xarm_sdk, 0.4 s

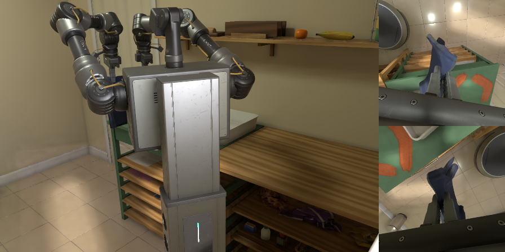R 594 27 387, 13 2 -99, -97 -20 -13, 8. L 558 193 386, 13 2 -99, 97 20 14, 8. Base. Camera -1089 276 704, 91 -26 -34, -28 -96 -4
right.set_servo_cartesian([594.1, 26.5, 386.7, -172.5, -0.4, -78.4])
right.set_gripper_position(63)
left.set_servo_cartesian([557.9, 193.4, 385.5, 172.2, 0.2, 101.8])
left.set_gripper_position(60)
base.move(0.0, 0.0, 0.0)

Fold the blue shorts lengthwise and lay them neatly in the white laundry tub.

right.set_servo_cartesian([593.3, 25.6, 387.7, -172.4, -0.4, -78.4])
right.set_gripper_position(35)
left.set_servo_cartesian([557.1, 193.0, 386.3, 172.2, 0.1, 101.9])
left.set_gripper_position(38)
base.move(0.0, 0.0, 14.2)
